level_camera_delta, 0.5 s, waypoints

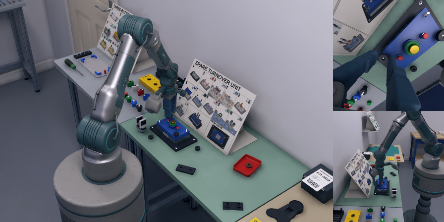R -21 1282 1759, 0 100 0, -47 0 -88, 28. Base. Camera 2218, -1 58 81, 100 2 0

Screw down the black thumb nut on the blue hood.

R515509502500365501500 B500500500
